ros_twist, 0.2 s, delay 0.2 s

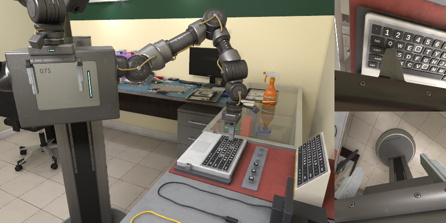R 318 4 1139, 0 0 -100, 0 -100 0, 110. L 208 636 853, 0 0 -100, 74 -68 0, 0. Base. Camera 1048 125 1304, -91 25 -33, 26 96 -1

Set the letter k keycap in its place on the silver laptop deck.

right_twist: {linear: {x: 0.000, y: 0.000, z: 0.000}, angular: {x: 0.00, y: 0.00, z: 0.00}}
right_gripper: {position: 0.110}
left_twist: {linear: {x: -0.002, y: -0.004, z: 0.004}, angular: {x: 0.00, y: 0.00, z: 0.00}}
left_gripper: {position: 0.000}
cmd_vel: {linear: {x: 0.000, y: 0.000}, angular: {z: 0.00}}
